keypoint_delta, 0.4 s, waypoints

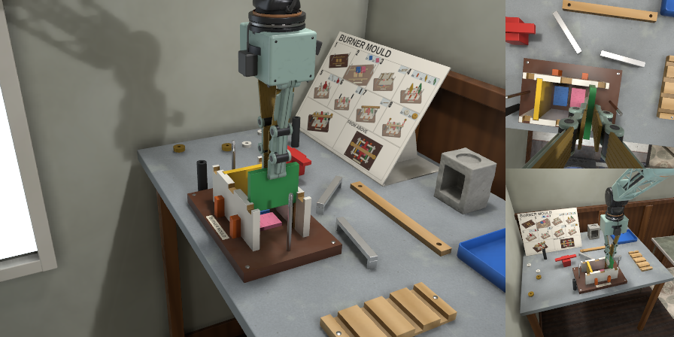R 40 402 815, 0 100 -1, 41 -1 -91, 11. Base. Camera 571, 0 45 89, 100 0 0

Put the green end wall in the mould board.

R500538500504499490495500510
